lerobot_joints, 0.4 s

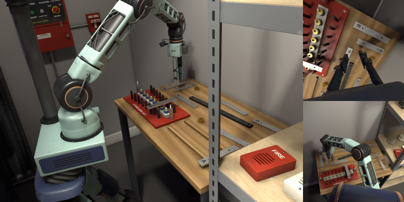R joints -14 44 34 79 -25 65 -91, 505 330 91, 0 0 -100, 62 79 0, 41. Torso joints 336. Base. Camera 109 -840 577, 19 88 -44, 96 -25 -10
{"j1.pos": -13.8, "j2.pos": 43.7, "j3.pos": 33.9, "j4.pos": 79.0, "j5.pos": -25.0, "j6.pos": 64.9, "j7.pos": -91.1, "grip.pos": 30, "t1.pos": 335.8, "forward.pos": 0.0, "left.pos": 0.0, "turn_left.pos": 0.0}

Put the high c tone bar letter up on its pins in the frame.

{"j1.pos": -16.3, "j2.pos": 53.8, "j3.pos": 39.5, "j4.pos": 64.2, "j5.pos": -32.8, "j6.pos": 72.4, "j7.pos": -124.3, "grip.pos": 30, "t1.pos": 335.8, "forward.pos": 0.0, "left.pos": 0.0, "turn_left.pos": 0.0}
